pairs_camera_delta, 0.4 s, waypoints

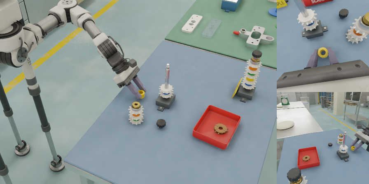R 10 3 1367, 58 77 27, -46 58 -67, 31. Camera 936, 0 -75 -66

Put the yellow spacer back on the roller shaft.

position x=+49 y=-104 z=-99 rotation rx=+0.1 ry=+0.0 rz=+0.1 grip=-31
